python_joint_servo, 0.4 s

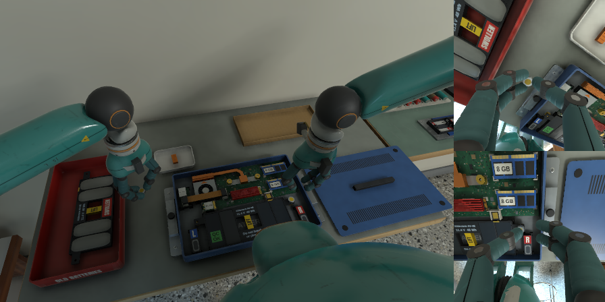R joints 104 61 -100 128 -89 64 -5, 342 -135 76, 2 3 -100, 3 -100 -3, 19, tips 0 -18 145, 12 18 147, -12 17 147. L joints 67 64 -55 113 -96 93 1, 414 228 77, 0 1 -100, 49 -87 -1, 5, tips 0 12 145, 12 -9 146, -12 -10 147. Torso joints 484. Base. Camera 49 127 592, 63 -17 -76, -24 -97 2
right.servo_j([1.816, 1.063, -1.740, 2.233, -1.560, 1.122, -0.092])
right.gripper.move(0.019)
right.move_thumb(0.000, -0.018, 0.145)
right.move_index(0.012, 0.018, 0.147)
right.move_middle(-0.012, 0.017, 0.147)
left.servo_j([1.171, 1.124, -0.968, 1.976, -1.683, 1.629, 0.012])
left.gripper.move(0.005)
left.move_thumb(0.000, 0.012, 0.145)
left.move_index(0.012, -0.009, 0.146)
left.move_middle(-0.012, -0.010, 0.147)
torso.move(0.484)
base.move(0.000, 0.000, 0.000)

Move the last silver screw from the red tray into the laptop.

right.servo_j([1.805, 0.959, -1.738, 2.210, -1.562, 1.137, 0.006])
left.servo_j([1.188, 0.993, -0.982, 2.165, -1.713, 1.688, 0.740])
left.gripper.move(0.000)
left.move_thumb(0.000, 0.004, 0.142)
left.move_index(0.012, -0.003, 0.144)
left.move_middle(-0.012, -0.004, 0.144)
